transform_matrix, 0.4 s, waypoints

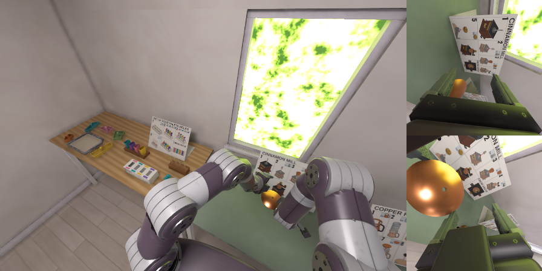R 469 -234 1178, 67 -33 -67, 52 -43 74, 80. L 539 -117 1177, 60 -45 -66, 61 -29 74, 80. Base. Camera 22 30 1871, 71 28 -65, 37 -93 0
right matrix: 0.528 0.523 0.669 0.469 0.842 -0.426 -0.331 -0.234 0.112 0.738 -0.665 1.178; gripper: 0.080
left matrix: 0.524 0.609 0.595 0.539 0.845 -0.286 -0.452 -0.117 -0.105 0.740 -0.664 1.177; gripper: 0.080
base: 0.000 0.000 0.000

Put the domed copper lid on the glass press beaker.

right matrix: 0.527 0.515 0.676 0.471 0.840 -0.435 -0.323 -0.232 0.128 0.738 -0.662 1.179
left matrix: 0.523 0.613 0.592 0.538 0.844 -0.277 -0.459 -0.119 -0.118 0.740 -0.662 1.178
base: 0.009 -0.008 -0.047
